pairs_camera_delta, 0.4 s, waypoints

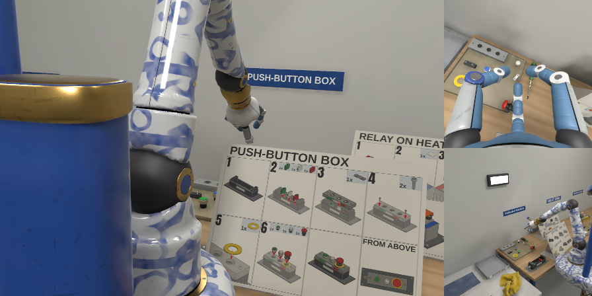R 76 -51 1136, 21 45 87, 88 29 -37, 32, tips 0 -24 146, 21 12 146, -20 12 146. Base. Camera 468, 3 -97 -23

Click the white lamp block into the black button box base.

position x=+31 y=+43 z=+82 rotation rx=-21.0 ry=-1.7 rz=+18.0 grip=+1 thumb thumb_x=+0 thumb_y=+0 thumb_z=+0 index index_x=+0 index_y=+0 index_z=+0 middle middle_x=+0 middle_y=+0 middle_z=+0 | base forward=+0 left=+0 turn_left=+0.0
